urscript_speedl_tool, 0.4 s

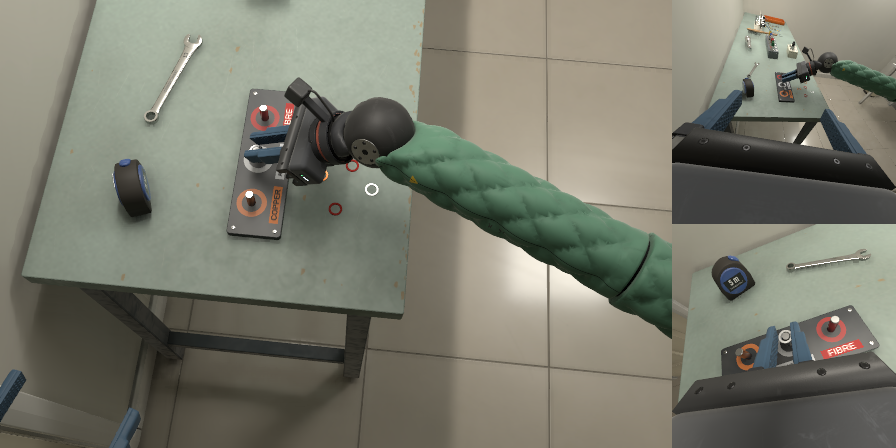R -112 890 460, -80 57 20, 24 0 97, 19. L -252 680 78, 28 30 91, 95 1 -30, 110. Camera 942, 0 93 36, 100 0 0

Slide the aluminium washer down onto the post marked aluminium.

speedl(in_tool([-0.046, 0.001, 0.029, 0.00, 0.00, 0.00]), a=5) # right
rq_move(221) # right
speedl(in_tool([0.000, 0.000, 0.000, 0.00, 0.00, 0.00]), a=5) # left
rq_move(0) # left
